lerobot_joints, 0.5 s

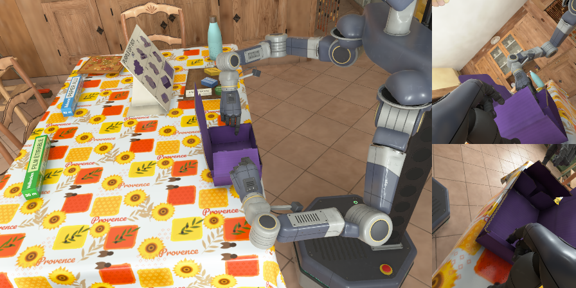R joints 39 81 -80 82 98 -81 -50, 496 -130 822, 3 -20 -98, -1 98 -20, 49, tips 15 3 125, 15 91 126, 7 43 74, -10 40 66, -21 40 59. L joints 55 42 -44 71 120 -93 -77, 484 196 869, 12 -80 -58, -11 57 -81, 42, tips 15 -7 125, 15 -85 126, 6 -44 74, -10 -40 66, -22 -39 60. Torso joints 430. Base. Camera 536 952 1593, 3 -78 -62, -100 3 -8
{"right_j1.pos": 39.1, "right_j2.pos": 81.1, "right_j3.pos": -80.2, "right_j4.pos": 82.0, "right_j5.pos": 98.3, "right_j6.pos": -80.5, "right_j7.pos": -50.4, "right_grip.pos": 52, "right_thumb_x.pos": 15.2, "right_thumb_y.pos": 2.7, "right_thumb_z.pos": 124.5, "right_index_x.pos": 15.2, "right_index_y.pos": 90.9, "right_index_z.pos": 125.5, "right_middle_x.pos": 6.8, "right_middle_y.pos": 43.5, "right_middle_z.pos": 73.8, "right_ring_x.pos": -9.6, "right_ring_y.pos": 39.8, "right_ring_z.pos": 66.3, "right_little_x.pos": -21.0, "right_little_y.pos": 39.5, "right_little_z.pos": 59.0, "left_j1.pos": 55.1, "left_j2.pos": 41.9, "left_j3.pos": -44.0, "left_j4.pos": 70.8, "left_j5.pos": 120.4, "left_j6.pos": -93.1, "left_j7.pos": -76.8, "left_grip.pos": 44, "left_thumb_x.pos": 15.2, "left_thumb_y.pos": -7.4, "left_thumb_z.pos": 124.5, "left_index_x.pos": 14.9, "left_index_y.pos": -85.4, "left_index_z.pos": 125.6, "left_middle_x.pos": 6.0, "left_middle_y.pos": -43.7, "left_middle_z.pos": 74.3, "left_ring_x.pos": -9.9, "left_ring_y.pos": -39.8, "left_ring_z.pos": 66.2, "left_little_x.pos": -21.6, "left_little_y.pos": -38.8, "left_little_z.pos": 60.1, "t1.pos": 429.8, "forward.pos": 0.0, "left.pos": 0.0, "turn_left.pos": 0.0}

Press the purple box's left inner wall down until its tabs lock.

{"right_j1.pos": 37.8, "right_j2.pos": 80.8, "right_j3.pos": -82.1, "right_j4.pos": 80.6, "right_j5.pos": 97.1, "right_j6.pos": -81.0, "right_j7.pos": -50.2, "right_grip.pos": 53, "right_thumb_x.pos": 15.3, "right_thumb_y.pos": 2.8, "right_thumb_z.pos": 124.6, "right_index_x.pos": 15.3, "right_index_y.pos": 90.2, "right_index_z.pos": 125.6, "right_middle_x.pos": 5.8, "right_middle_y.pos": 47.7, "right_middle_z.pos": 81.3, "right_ring_x.pos": -9.7, "right_ring_y.pos": 39.5, "right_ring_z.pos": 66.8, "right_little_x.pos": -20.9, "right_little_y.pos": 39.5, "right_little_z.pos": 59.1, "left_j1.pos": 49.0, "left_j2.pos": 41.4, "left_j3.pos": -47.4, "left_j4.pos": 74.5, "left_j5.pos": 116.4, "left_j6.pos": -86.9, "left_j7.pos": -76.1, "left_grip.pos": 44, "left_thumb_x.pos": 15.1, "left_thumb_y.pos": -8.0, "left_thumb_z.pos": 124.4, "left_index_x.pos": 15.0, "left_index_y.pos": -85.0, "left_index_z.pos": 125.5, "left_middle_x.pos": 6.5, "left_middle_y.pos": -43.7, "left_middle_z.pos": 74.4, "left_ring_x.pos": -9.9, "left_ring_y.pos": -39.9, "left_ring_z.pos": 65.8, "left_little_x.pos": -21.3, "left_little_y.pos": -39.3, "left_little_z.pos": 60.0, "t1.pos": 427.7, "forward.pos": 0.0, "left.pos": -0.1, "turn_left.pos": 0.0}
